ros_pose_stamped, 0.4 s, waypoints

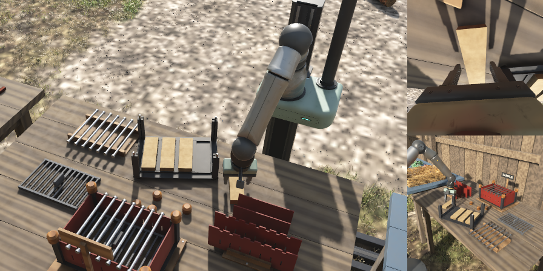R 520 -44 33, -23 -10 -97, 38 -93 0, 68. Base. Camera 1513 185 1189, -69 -25 -68, -37 93 3
pose: {position: {x: 0.5198, y: -0.0437, z: 0.0329}, orientation: {x: 0.974, y: 0.191, z: -0.121, w: 0.025}}
gripper: {position: 0.0677}
base: {forward: 0.0000, left: 0.0000, turn_left: 0.000}

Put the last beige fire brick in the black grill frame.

pose: {position: {x: 0.5198, y: -0.0437, z: 0.0239}, orientation: {x: 0.974, y: 0.191, z: -0.121, w: 0.025}}
base: {forward: 0.0000, left: -0.0001, turn_left: 0.000}
